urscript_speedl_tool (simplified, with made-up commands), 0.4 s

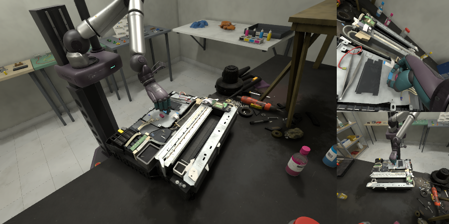R -67 480 606, 5 100 -7, 62 -9 -78, 12, tips 15 28 124, 15 66 125, 7 43 69, -10 40 62, -21 40 56. Base. Camera 583, -7 63 78, 99 11 0

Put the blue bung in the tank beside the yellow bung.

speedl(in_tool([-0.023, 0.002, -0.057, 0.00, 0.00, -0.02]), a=5)
rq_move(255)
set_thumb([0.000, 0.000, 0.000])
set_index([0.000, 0.000, 0.000])
set_middle([0.000, 0.000, 0.000])
set_ring([0.000, 0.000, 0.000])
set_little([0.000, 0.000, 0.000])
set_base([0.000, 0.000, 0.000])
